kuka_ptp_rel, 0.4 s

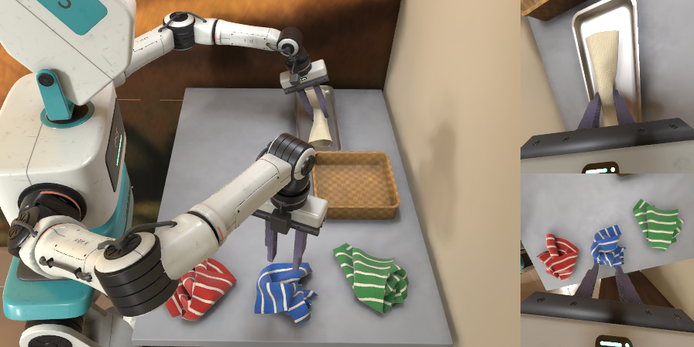R joints 129 42 -118 95 -62 89 -16, 467 -238 152, -1 0 -100, 87 -49 0, 40. L joints 93 48 -96 66 -91 66 -78, 661 372 27, 37 -4 -93, -92 11 -38, 28. Torso joints 302. Base. Camera 357 -829 938, 8 72 -68, 99 -10 0

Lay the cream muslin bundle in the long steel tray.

L: GRIP(36.4)
